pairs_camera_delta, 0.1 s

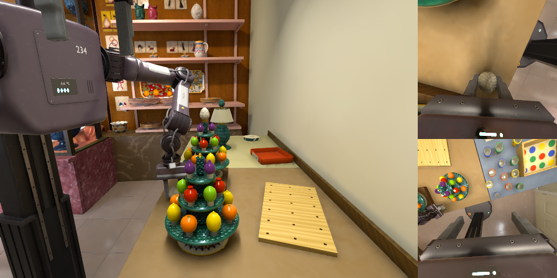R -145 -131 273, 2 97 25, -24 25 -94, 110. L -135 213 803, 2 97 24, -99 5 -12, 38. Base. Camera 1290, -2 -97 -25

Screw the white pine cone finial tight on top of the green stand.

R: position x=+0 y=+0 z=+0 | L: position x=+0 y=-11 z=-2 grip=-10 | base forward=+0 left=+0 turn_left=+0.0
